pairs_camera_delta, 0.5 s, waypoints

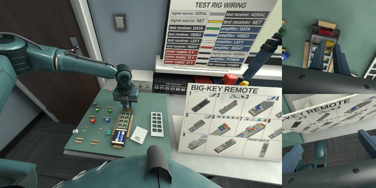R 346 -47 268, -1 72 69, 99 9 -8, 110. L -68 74 542, 1 73 68, 99 7 -10, 17. Base. Camera 495, 0 -73 -68

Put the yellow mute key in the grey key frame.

R: position x=+0 y=+0 z=+0 | L: position x=+0 y=+7 z=+7 rotation rx=+0.0 ry=+0.2 rz=-0.2 grip=-6 | base forward=+0 left=+0 turn_left=+0.0
